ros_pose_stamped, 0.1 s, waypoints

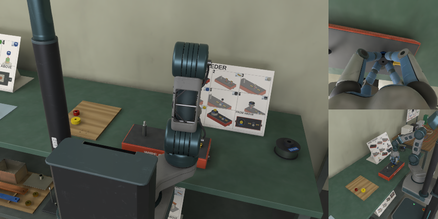R 415 -85 85, 0 0 -100, -57 -82 0, 19, tips 0 -19 157, 19 0 157, 0 19 157, -19 0 157. Base. Camera -602 -228 816, 83 19 -52, 25 -97 5
pose: {position: {x: 0.4148, y: -0.0847, z: 0.0851}, orientation: {x: -0.954, y: 0.299, z: 0.002, w: 0.001}}
gripper: {position: 0.0193}
thumb: {thumb_x: 0.0000, thumb_y: -0.0193, thumb_z: 0.1571}
index: {index_x: 0.0193, index_y: 0.0000, index_z: 0.1570}
middle: {middle_x: 0.0000, middle_y: 0.0190, middle_z: 0.1575}
ring: {ring_x: -0.0193, ring_y: 0.0000, ring_z: 0.1572}
base: {forward: 0.0000, left: 0.0000, turn_left: 0.000}

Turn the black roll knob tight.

pose: {position: {x: 0.4152, y: -0.0849, z: 0.0852}, orientation: {x: -0.951, y: 0.308, z: 0.002, w: 0.001}}
gripper: {position: 0.0055}
thumb: {thumb_x: 0.0000, thumb_y: -0.0181, thumb_z: 0.1571}
index: {index_x: 0.0192, index_y: 0.0000, index_z: 0.1580}
middle: {middle_x: 0.0000, middle_y: 0.0199, middle_z: 0.1574}
ring: {ring_x: -0.0191, ring_y: 0.0000, ring_z: 0.1582}
base: {forward: 0.0000, left: 0.0000, turn_left: 0.001}
